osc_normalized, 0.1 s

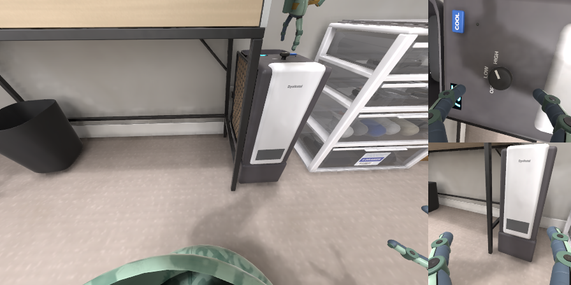R 366 -112 414, 36 93 -7, 93 -35 8, 83, tips 0 -50 96, 0 49 97. L 636 242 590, 21 8 -98, -62 -76 -19, 62, tips 0 37 97, 0 -37 97. Camera 113 56 648, 55 51 -67, 68 -74 0

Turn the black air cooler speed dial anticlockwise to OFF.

[0.000, 0.000, 0.000, 0.000, 0.000, 0.000, -1.00, 0.000, 0.000, 0.000, 0.000, 0.000, 0.000, 0.007, 0.009, -0.044, -0.012, 0.020, 0.001, -0.16, 0.000, 0.000, 0.000, 0.000, 0.008, 0.000]
